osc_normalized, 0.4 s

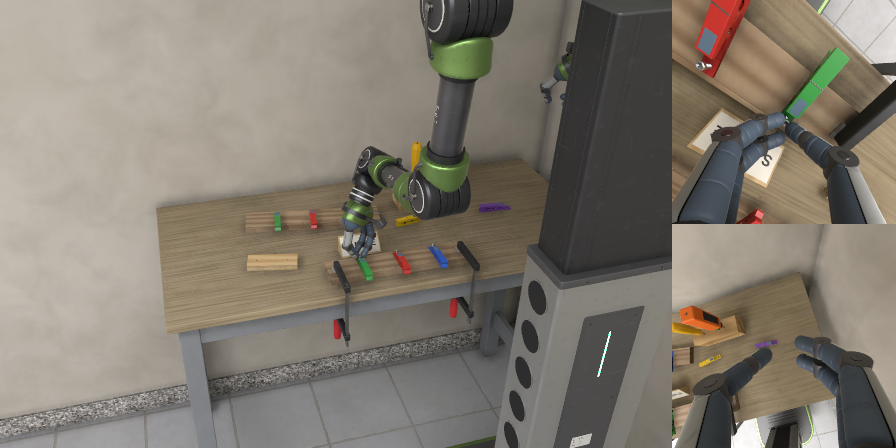R 508 -272 361, 50 -5 -87, -21 -98 -6, 25, tips 0 -22 145, 12 20 146, -12 21 146. L 417 296 45, 2 -3 -100, -51 86 -4, 0, tips 0 10 146, 12 -8 146, -12 -5 145. Base. Camera -956 724 1038, 82 -22 -53, -27 -96 -1

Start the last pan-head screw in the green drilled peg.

[0.000, -0.002, -0.001, 0.000, 0.000, 0.000, 0.60, 0.000, 0.000, 0.000, 0.000, 0.000, 0.000, 0.000, 0.000, 0.000, 0.087, -0.117, 0.330, 0.070, -0.202, -0.210, 0.72, 0.000, 0.101, 0.010, 0.000, -0.099, 0.011, 0.000, -0.090, 0.010, 0.000, 0.000, 0.000]
